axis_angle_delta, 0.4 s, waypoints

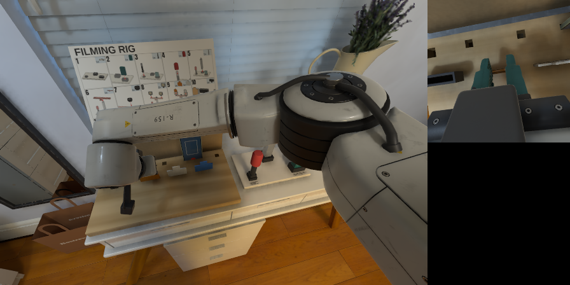R 816 430 839, 56 17 -81, 29 -96 0, 23. Base. Head 4 44. Camera 524 201 1253, 71 5 -70, 7 -100 0

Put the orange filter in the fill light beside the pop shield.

position: -0.1 0.0 3.7; rotation: 0.42 -0.53 0.74 0.6; gripper: 0.0
base: 0.0 0.0 0.0
head: 0.1 0.0
